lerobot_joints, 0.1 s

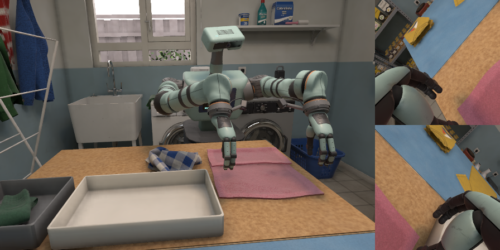R joints 97 30 -44 53 75 -97 69, 751 -109 917, -4 0 -100, 100 -6 -4, 48, tips 13 9 104, 18 70 105, 3 70 106. L joints 103 35 -60 46 88 -82 53, 767 127 918, -4 0 -100, -100 7 4, 47, tips 13 -9 104, 18 -70 105, 3 -70 105. Torso joints 129. Base. Camera 1302 -261 1161, -96 9 -25, 10 100 -2
{"right_j1.pos": 96.9, "right_j2.pos": 30.0, "right_j3.pos": -43.7, "right_j4.pos": 52.9, "right_j5.pos": 74.5, "right_j6.pos": -97.2, "right_j7.pos": 68.8, "right_grip.pos": 60, "right_thumb_x.pos": 12.7, "right_thumb_y.pos": 9.0, "right_thumb_z.pos": 104.2, "right_index_x.pos": 17.8, "right_index_y.pos": 69.8, "right_index_z.pos": 105.5, "right_middle_x.pos": 3.3, "right_middle_y.pos": 70.0, "right_middle_z.pos": 105.6, "left_j1.pos": 102.9, "left_j2.pos": 34.8, "left_j3.pos": -59.7, "left_j4.pos": 46.2, "left_j5.pos": 88.3, "left_j6.pos": -82.4, "left_j7.pos": 53.5, "left_grip.pos": 59, "left_thumb_x.pos": 12.6, "left_thumb_y.pos": -9.5, "left_thumb_z.pos": 104.1, "left_index_x.pos": 18.0, "left_index_y.pos": -69.5, "left_index_z.pos": 105.4, "left_middle_x.pos": 3.2, "left_middle_y.pos": -69.5, "left_middle_z.pos": 105.4, "t1.pos": 129.3, "forward.pos": 0.0, "left.pos": 0.0, "turn_left.pos": 0.0}

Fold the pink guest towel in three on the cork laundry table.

{"right_j1.pos": 96.9, "right_j2.pos": 29.9, "right_j3.pos": -43.7, "right_j4.pos": 52.8, "right_j5.pos": 74.5, "right_j6.pos": -97.1, "right_j7.pos": 68.7, "right_grip.pos": 60, "right_thumb_x.pos": 12.9, "right_thumb_y.pos": 8.6, "right_thumb_z.pos": 104.2, "right_index_x.pos": 17.8, "right_index_y.pos": 69.9, "right_index_z.pos": 105.3, "right_middle_x.pos": 3.3, "right_middle_y.pos": 70.2, "right_middle_z.pos": 105.7, "left_j1.pos": 102.9, "left_j2.pos": 34.7, "left_j3.pos": -59.7, "left_j4.pos": 46.0, "left_j5.pos": 88.3, "left_j6.pos": -82.3, "left_j7.pos": 53.4, "left_grip.pos": 59, "left_thumb_x.pos": 12.7, "left_thumb_y.pos": -9.2, "left_thumb_z.pos": 104.0, "left_index_x.pos": 17.9, "left_index_y.pos": -69.5, "left_index_z.pos": 105.3, "left_middle_x.pos": 3.3, "left_middle_y.pos": -68.9, "left_middle_z.pos": 105.3, "t1.pos": 129.3, "forward.pos": 0.0, "left.pos": 0.0, "turn_left.pos": 0.0}
